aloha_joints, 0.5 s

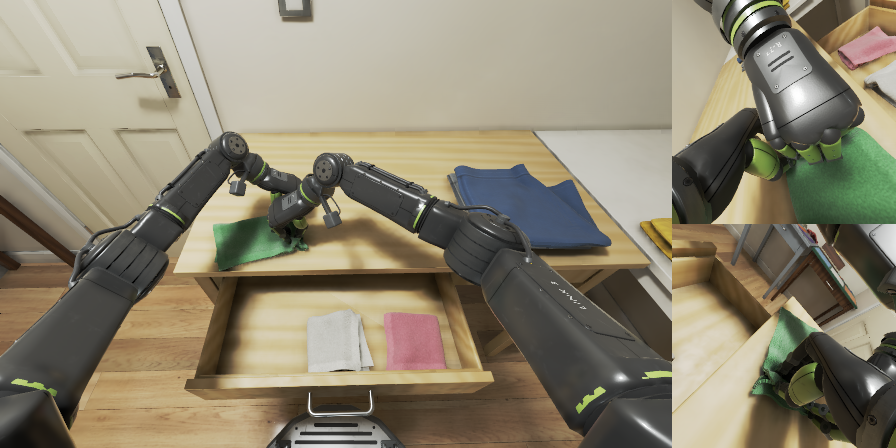R joints 67 3 -74 57 92 -62 -58, 514 115 819, 7 5 -100, -18 98 4, 3, tips 14 28 124, 21 46 124, 3 46 125, -12 47 121, -28 49 109. L joints 61 19 -47 50 85 -78 -63, 589 112 820, -6 -5 -100, -17 98 -4, 4, tips 16 -31 124, 22 -49 125, 8 -50 126, -13 -46 122, -27 -49 109. Torso joints 380. Base. Head 0 49. Camera 100 1 1346, 66 0 -75, 0 -100 0
[1.067, 0.326, -0.824, 0.865, 1.480, -1.366, -1.092, 0.04, 0.016, -0.031, 0.124, 0.022, -0.049, 0.125, 0.008, -0.050, 0.126, -0.013, -0.046, 0.122, -0.027, -0.049, 0.109, 1.176, 0.045, -1.287, 1.002, 1.611, -1.079, -1.005, 0.03, 0.014, 0.028, 0.124, 0.021, 0.046, 0.124, 0.003, 0.046, 0.125, -0.012, 0.047, 0.121, -0.028, 0.049, 0.109, 0.380, 0.000, 0.000, 0.000, 0.001, 0.852]

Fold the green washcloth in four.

[1.100, 0.373, -0.802, 0.956, 1.492, -1.434, -1.018, 0.00, 0.020, -0.069, 0.107, 0.018, -0.028, 0.114, 0.005, -0.037, 0.120, -0.013, -0.046, 0.122, -0.028, -0.049, 0.109, 1.232, 0.042, -1.264, 1.059, 1.607, -1.125, -0.918, 0.00, 0.019, 0.065, 0.108, 0.018, 0.028, 0.115, 0.005, 0.037, 0.120, -0.012, 0.047, 0.122, -0.028, 0.050, 0.109, 0.380, 0.000, 0.000, 0.000, 0.000, 0.852]
